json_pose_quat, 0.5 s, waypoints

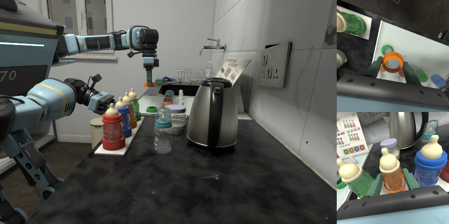R 514 74 66, 92 20 -35, 21 -98 0, 55. L 509 327 140, 2 0 -100, -31 95 0, 56. Base. Camera 856 -582 276, -25 93 -27, 96 27 3
{"right": {"position": [0.514, 0.074, 0.066], "rotation": [0.060, -0.816, -0.086, -0.568], "gripper": 0.055}, "left": {"position": [0.509, 0.327, 0.140], "rotation": [0.010, -0.159, 0.987, 0.000], "gripper": 0.056}, "base": [0.000, 0.000, 0.000]}

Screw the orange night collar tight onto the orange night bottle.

{"right": {"rotation": [0.060, -0.817, -0.086, -0.567], "gripper": 0.045}, "left": {"position": [0.513, 0.208, 0.169], "rotation": [0.008, -0.430, 0.903, -0.006], "gripper": 0.046}}
